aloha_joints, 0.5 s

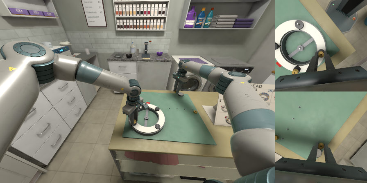R joints 91 49 -97 53 -86 85 -93, 719 -552 903, 0 0 -100, 99 12 0, 25. L joints 109 0 -116 102 -74 62 131, 496 -96 908, 0 0 -100, -61 79 0, 24. Torso joints 677. Base. Camera 141 -26 1417, 78 -20 -60, -26 -97 0
[1.910, -0.004, -2.024, 1.779, -1.299, 1.078, 2.295, 0.19, 1.581, 0.854, -1.685, 0.928, -1.502, 1.485, -1.615, 0.20, 0.677, 0.000, 0.000, 0.000]

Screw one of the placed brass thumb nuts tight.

[1.824, 0.030, -1.924, 1.778, -1.386, 1.190, 1.060, 0.00, 1.642, 0.934, -1.668, 1.258, -1.519, 1.545, -1.878, 0.00, 0.677, 0.000, 0.000, 0.000]
